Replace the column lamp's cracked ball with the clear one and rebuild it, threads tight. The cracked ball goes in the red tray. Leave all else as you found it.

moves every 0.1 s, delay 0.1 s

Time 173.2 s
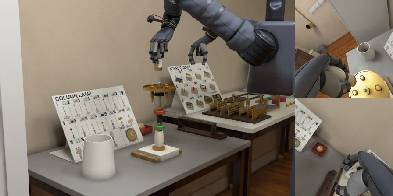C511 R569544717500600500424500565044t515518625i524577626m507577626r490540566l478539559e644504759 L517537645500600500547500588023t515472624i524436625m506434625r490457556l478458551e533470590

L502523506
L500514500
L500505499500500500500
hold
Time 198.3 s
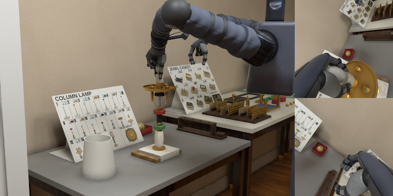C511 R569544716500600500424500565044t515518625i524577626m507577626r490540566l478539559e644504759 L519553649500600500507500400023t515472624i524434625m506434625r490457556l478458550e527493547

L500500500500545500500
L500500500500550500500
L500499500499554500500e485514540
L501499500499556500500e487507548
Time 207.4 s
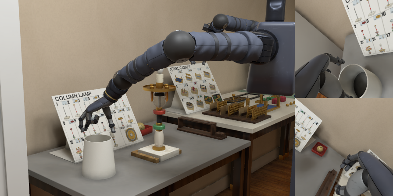C511 R569544716500600500424500565044t515518625i524577626m507577626r490540566l478539559e644504759 L459597597500600500597500478096t515512623i524398626m506394625r490460566l479461559e529516534

L500500500
Lt500501500i500495498
Lt500505498i500489496m500497498r500500503l500500501
Lt498513494i499483492m499489494r499494523l501501512
Lt500519488i498478486m498486491r496465545l498487536
Lt500518487i498482486m498481486r495424537l493447541
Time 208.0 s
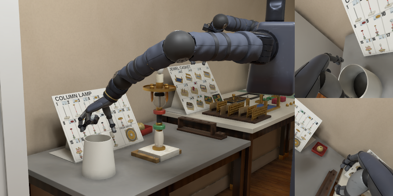C511 R569544716500600500424500565044t515518625i524577626m507577626r490540566l478539559e644504759 L459597597500600500597500478096t514518621i523389622m506389623r491460574l479462563e529516534

Lt500511490i499487489r498422513l490420513
Lt501505494i500494494m499492493r502448492l493432486
Lr502479491l499470483
Lm500499499r501492495l500491491
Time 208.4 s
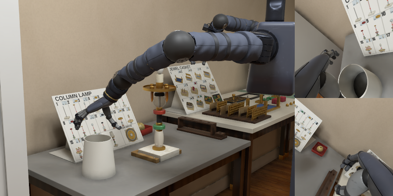C511 R569544716500600500424500565044t515518625i524577626m507577626r490540566l478539559e644504759 L459597597500600500597500478096t515536607i521370608m504371609r487374608l469380590e529516534

L500502500t500495504i500507505m500504504r500504504l502503503
L500508500t499495505r500505504
L499517500t500490509i500512509m500510509r500511508
L499525501t500490507i500505504m500505504r500505504l501503503
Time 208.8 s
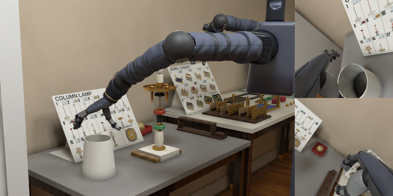C511 R569544716500600500424500565044t515518625i524577626m507577626r490540566l478539559e644504759 L459600597500600500597500478096t515532610i521376612m504374612r487375609l471381590e528517535

L500527501t500494504i500504503m500506504r500504503l501503503e494508509
L500523500t500501499i500502502m500504503r500503502l500503503e495506509
L500515500t500502499m500503502l500502502
L500507499t500499500
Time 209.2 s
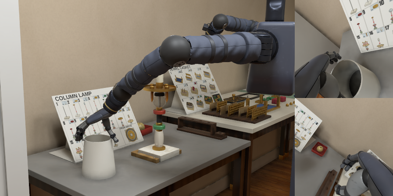C511 R569544716500600500424500565044t515518625i524577626m507577626r490540566l478539559e644504759 L459609598501600500597499477096t515525616i521382617m504381618r488381614l472384593e526520538

Lt500499500i500502500m500501500
Lt500495502i500504502m500502501
Lt500499502i500507505m500506504r500504503l500505504
Lt500489507i500510507m500512507r500511507l500511508
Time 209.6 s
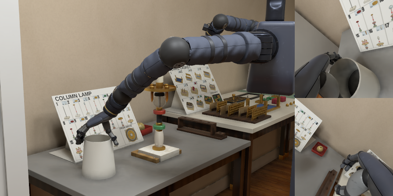C511 R569544716500600500424500565044t515518625i524577626m507577626r490540566l478539559e644504759 L459611597500600500597500478096t515524616i521385618m504383619r488382615l472385594e526521538

Lt500490506i500514505m500512505r500511506l500511507
L501500500t500495503i500503501m500512503r500512503l500509506
Lt501491504i499506503m500499500r500506501l500504502
Lt500480507i499508503m500497499
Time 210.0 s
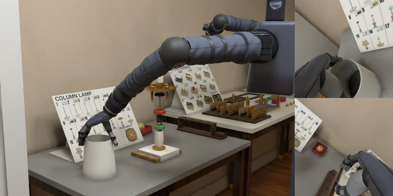C511 R569544716500600500424500565044t515518625i524577626m507577626r490540566l478539559e644504759 L459611598500600500597500478096t515524618i522389622m504397625r488395621l472397603e526521538

Lt500474508i499512504m500499500
Lt500474507i499514505m500503500
Li499515505
Lt501480505
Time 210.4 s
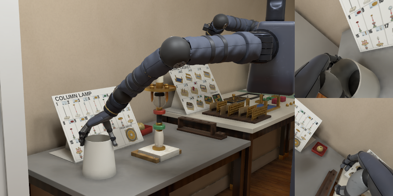C511 R569544716500600500424500565044t515518625i524577626m507577626r490540566l478539559e644504759 L459611598501600500597499478096t515516621i522388622m504395625r488398622l472399604e526520538

L499498500
L499489500
L499475500
L500459500
L502448501
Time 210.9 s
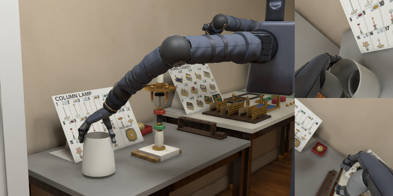C511 R569544716500600500424500565044t515518625i524577626m507577626r490540566l478539559e644504759 L459604597500600500597500478096t515516621i522388622m504394625r488398622l472399604e528517535

L503445502t500482505m500504501e510480487
L503445502500501500500e508481491
L503446503e508483492
L504446505500502500500
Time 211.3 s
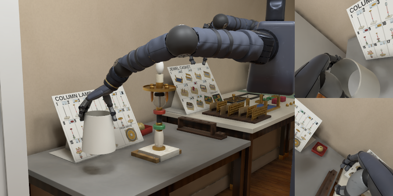C511 R569544716500600500424500565044t515518625i524577626m507577626r490540566l478539559e644504759 L460581598500600500597500477096t514518621i522388622m504395625r488398622l472399604e532510530

L506445506500502500500
L508446506500502499500
L510447508500503499500e504485499
L510447510499504500500e503481502
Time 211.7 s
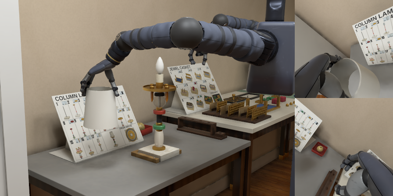C511 R569544716500600500424500565044t515518625i524577626m507577626r490540566l478539559e644504759 L462560600500600500597500475096t514518621i522388622m504395625r488398622l472399604e534506528

L512447512499504500500
L514448513500505500500
L516450514500506500500
L518451516500506500500
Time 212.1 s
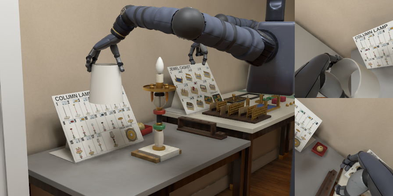C511 R569544716500600500424500565044t515518625i524577626m507577626r490540566l478539559e644504759 L468538605500600500595500469096t514518621i522388622m504395625r488398622l472399604e535499529

L521453518500506499500t500481505i499517506e501479510
L523455521500507499500e501478511
L525457523500509500500e501479512
L527459524500509500500m501501500
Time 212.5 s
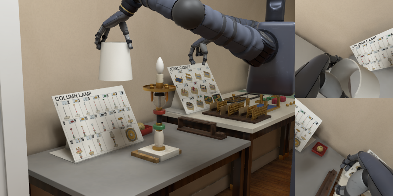C511 R569544716500600500424500565044t515518625i524577626m507577626r490540566l478539559e644504759 L476518612500600500592500460096t514518621i522389622m504396625r488398622l472399604e535491533

L530462526500510500500
L532466528500511500500
L534470530500511500500
L535473532500511500500e502480518
